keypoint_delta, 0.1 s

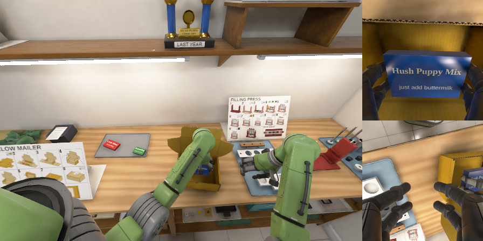R 306 584 309, -25 95 18, -95 -27 12, 37, tips 19 -27 146, 18 26 146, -18 26 146, -18 -26 146. L 89 661 380, 1 99 12, -99 0 11, 120, tips 19 75 145, 18 -61 147, -18 -61 147, -18 74 146. Base. Camera 750, 0 66 75, 100 0 0

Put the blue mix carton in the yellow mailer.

R500500500496499501504501500t500501501i500500500m500499500r500500500 L500535499515500500485499503t500481505i500533501m500533501r500477506 B500500500
